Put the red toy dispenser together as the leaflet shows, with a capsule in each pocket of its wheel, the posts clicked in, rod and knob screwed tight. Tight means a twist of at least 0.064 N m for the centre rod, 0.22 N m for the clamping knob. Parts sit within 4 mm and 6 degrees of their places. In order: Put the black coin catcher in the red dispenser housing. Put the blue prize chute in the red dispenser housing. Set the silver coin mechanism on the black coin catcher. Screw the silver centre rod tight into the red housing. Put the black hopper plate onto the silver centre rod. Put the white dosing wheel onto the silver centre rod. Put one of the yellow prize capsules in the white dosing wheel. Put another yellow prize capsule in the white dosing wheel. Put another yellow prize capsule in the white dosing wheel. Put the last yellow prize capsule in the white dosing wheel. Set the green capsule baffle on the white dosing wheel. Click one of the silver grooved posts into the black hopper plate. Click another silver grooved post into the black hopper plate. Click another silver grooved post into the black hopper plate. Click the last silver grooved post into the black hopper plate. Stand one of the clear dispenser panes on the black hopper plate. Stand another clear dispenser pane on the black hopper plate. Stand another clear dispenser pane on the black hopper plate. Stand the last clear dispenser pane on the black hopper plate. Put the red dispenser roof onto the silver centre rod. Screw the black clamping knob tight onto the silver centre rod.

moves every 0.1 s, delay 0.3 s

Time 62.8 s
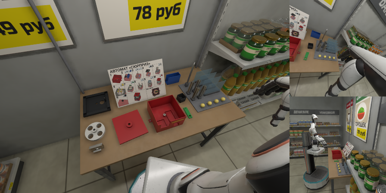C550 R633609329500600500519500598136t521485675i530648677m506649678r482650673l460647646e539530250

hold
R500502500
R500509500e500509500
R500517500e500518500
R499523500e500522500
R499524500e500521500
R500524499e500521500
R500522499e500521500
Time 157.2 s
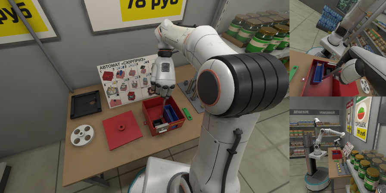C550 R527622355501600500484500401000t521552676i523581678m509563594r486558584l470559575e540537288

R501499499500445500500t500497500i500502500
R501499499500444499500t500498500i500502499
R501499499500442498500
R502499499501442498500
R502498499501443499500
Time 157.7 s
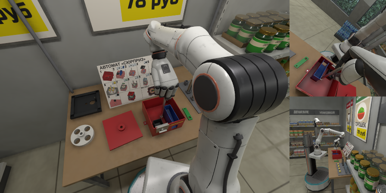C550 R527622355499600501554501416004t521548676i523585679m509563596r486558586l469558577e535535281

R502498499501443500500t501504500i500497500m500499510r500499508l501498507
R502498499501443500500
R501499499501455500500t501501500m500500507
R501499499501481500500t500499500i500497501
R501499499501509500500
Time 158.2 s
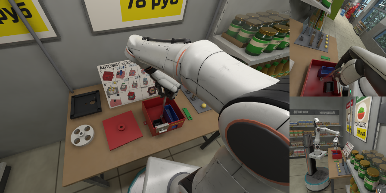C550 R527622356500600500599500510002t521549676i523584678m509561602r486557590l470556582e543530255

R500499500501535500500i500495500
R500500500500550500500i500495500
R500501500499554500500t500505499i501494498m500500499
R500501500499555500500t500509498i501491497m500500496r500501497l500500497
R499501500499555501500t501511497i502489496m500499495r500500496l501500496
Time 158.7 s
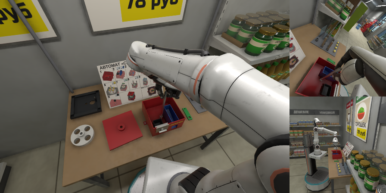C550 R527621355500600502600500505002t522548677i523581679m509562605r486557593l470556584e540530262

R499501500499555501500i502489496m500500495r500500496l501501496
R500501500499555501500t502508498m500500495r500500496l501501496
R500501500499555502500m500500496r500500496
R500500500499554502500m500500496r500501496l500501497
R500500501499544502500m500500496r499501496l500501497
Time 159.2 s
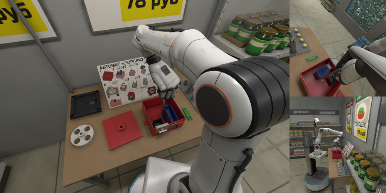C550 R527622355501600502554501416000t521551676i523581679m509562600r486557589l470556580e535536284

R500500501500522502500
Rt502507498m500500496r500501496l500501497
hold
R500500500500500501500m500501496r500502498l500501498
hold
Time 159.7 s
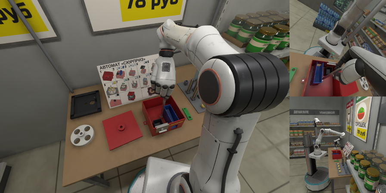C550 R527622355501600500486500401000t521551676i523581679m509562594r486558583l470558575e539537288

Rt502507498m500501497r499502499
R501499499500500500500
hold
R500500500
hold
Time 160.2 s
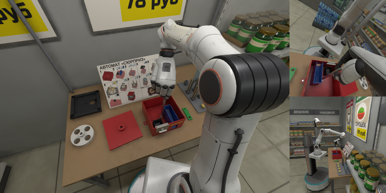C550 R527622355501600500486500401000t521551676i523581679m509564589r486560580l469559573e540537288

R501499499
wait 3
R500500500500503500500t502506498i501492497r500501499
R499500501501502501500t501502499i500497499r500500499
R499500501501482501500t500499500i500501500r500499500
R500500500501460500500t500498500i500501500r501500500l499500500
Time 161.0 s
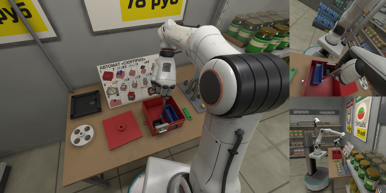C550 R527622355501600500485500401000t521551676i523580678m509564589r486561580l469559573e540537288

R499500499500448500500t499497500
R500500499500444499500i500501499
R501499499500443499500t500497500i500502499r499500500l501500500
R501499498500442498500t500499500i500503499
R502498499501442498500i499502500
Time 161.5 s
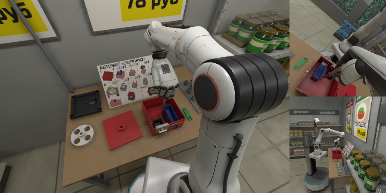C550 R527622355499600501553501415005t521548676i523583679m509564589r487561580l468559572e535536283

R502498499501442499500t500500501i499500501m500498512r500497511l502497509
R502498499500443499500t500503501i499497501m500498517r500497514l502496512
R501499499501445499500t500504501i500494500
R501499499501464500500t500506500i501492500
R501498498501491500500t500501500i501493500
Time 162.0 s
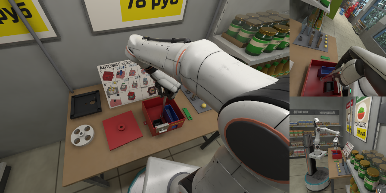C550 R527622355500600500600500507005t521547677i522585679m509561600r486557590l470556581e541530259

R500499500501520500500t500504499i501497499
R500500500501542500500t500508497i501494497m500500499r500500499l500501499
R499500500500552500500t501512496i501491496m500499495r500500496l501501497
R499500500499555500500t502512496i501489496l501501496
R500500500499555501500t503511497m500500495r500500496l501501496
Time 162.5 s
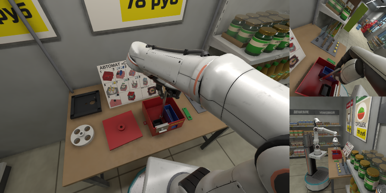C550 R527622355500600501600500507000t520550677i523580679m509562605r486557593l470555584e541530259

R500500501499555501500m500500495r500500496l501501496
R500499501499554501500r500500496l500501497
R500499501499554501500m500500496r500501496l500501497
R501500501500555501500t503509497m500500496r500501496l500501497
R501499501500553501500t502508498i501490497
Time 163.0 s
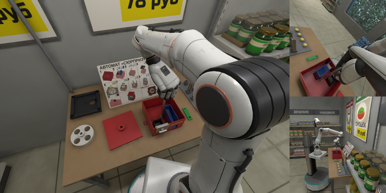C550 R527622355501600501556501417000t520552676i523581679m509561597r486557587l470557578e535536282

R501499500500538502500t501503499i501496499m500500501r500499500l500499500
R501499500500517502500t500499500i500501500m500500503r500499502l500499502
R501499499501489502500
R501500499501463501500t500498500i499501500
R500499499501449500500t500498500i500501500
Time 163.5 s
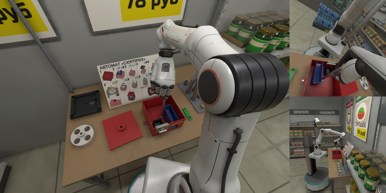C550 R527622355501600500483500401000t520551676i523582679m509561595r486557584l469557576e540538288

R501499499500444499500t500495500i500504499r500500501
R502499498500442499500t501497500i500504499m500500503r500500503l500500502
R501499499500441499500r499501505l500500504
R502499499500442499500i499501500m499500505r499500506l500500504
R502499499501442499500m499501509r500500506l501498505
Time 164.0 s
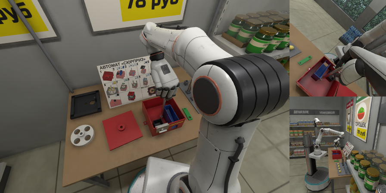C550 R527622355499600501566501425006t521547676i522586678m509562597r486557586l469557578e535535280

R502498499501442499500t500504500i500495500m499500506
R502498499501443499500
R501498499501460499500t500504500i501495500l500500501
R501499498502486500500t500499500i501495500
R500499499501514500500i501495500
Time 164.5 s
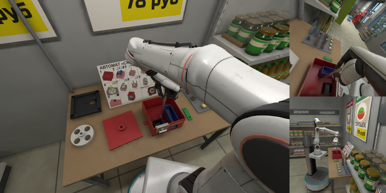C550 R527622356500600499597500524003t521549676i522584678m508562606r486557594l470555584e543530255

R500500500501538500500i500497500
R499500501500552500500t500505499i500496498m500500499r500500499l501500499
R499501500499556500500t501509498i501493497m501500496r500500496l501501497
R499501500499555501500t501511497i502490496m501499495l501501496
R500500500499555501500m500500495r500500496l501501496
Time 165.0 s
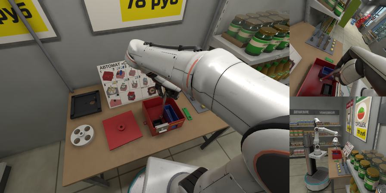C550 R527622355500600502599500490002t521548676i523581679m508561606r486557594l470555584e539531263

R500500500499555501500t501508498i502489496m500500495r500500496l501501496
R500500500499554501500m500500495r500500496
R500500501499555501500i501489497m500500496r500501496l500500497
R501500501499554501500t500507498i501490497m500500497l500500498
R501500500500542502500t500503499i501495498m500500499r500500499l500500499
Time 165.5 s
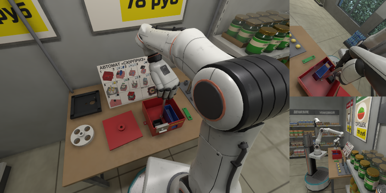C550 R527622355501600502542501409000t522551676i523581678m509562598r486557587l471557578e535536284

R501500500501522502500t500499500i501500500m500500502r500499502l500500502
R501500499501495502500t500498500i500501500
R500500499500468501500t500498500i500501500l501500501
R500499499500451500500t500497500i500501499
R500499499500444499500i500502499
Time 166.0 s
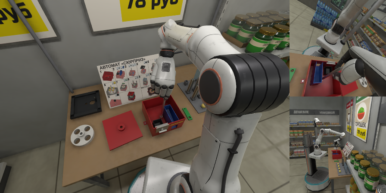C550 R527622355500600501489501401001t522550676i524583679m509562597r487557587l470557578e539537288

R501499498500442499500t500499500
R502499498500443499500
R502498499501443499500
R502498499501442499500
R502498499501442499500t500503501i499498501m500500508r499500507l500498507
